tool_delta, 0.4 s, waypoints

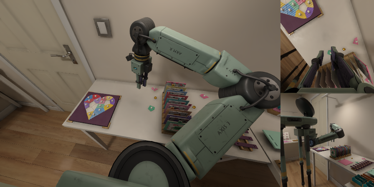R 3 339 375, -2 100 2, 62 0 79, 22. Base. Head 10 48. Camera 538, 0 74 67, 100 0 0

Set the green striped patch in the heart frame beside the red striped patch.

R369567496500498480500 B500500500
